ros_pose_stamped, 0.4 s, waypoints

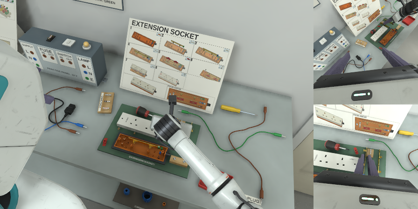R 573 -188 40, 59 4 -81, 7 -100 0, 14. L 413 204 266, 52 -39 -76, -61 -80 0, 128. Camera 51 -293 821, 59 21 -78, 36 -93 3
right_pose: {position: {x: 0.5728, y: -0.1885, z: 0.0404}, orientation: {x: -0.950, y: -0.035, z: -0.311, w: 0.012}}
right_gripper: {position: 0.0136}
left_pose: {position: {x: 0.4128, y: 0.2036, z: 0.2655}, orientation: {x: 0.890, y: -0.301, z: 0.326, w: 0.108}}
left_gripper: {position: 0.1280}

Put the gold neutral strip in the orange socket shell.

right_pose: {position: {x: 0.5728, y: -0.1885, z: 0.0308}, orientation: {x: -0.950, y: -0.035, z: -0.311, w: 0.012}}
